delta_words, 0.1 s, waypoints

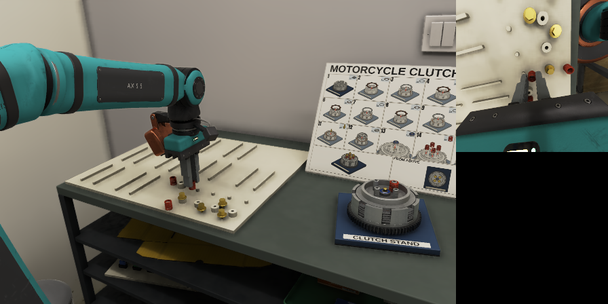R -112 402 845, 0 100 0, -53 0 -85, 16. Camera 1312, -2 37 93, 100 6 0

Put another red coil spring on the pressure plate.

R up 11 ccw 1 close 16
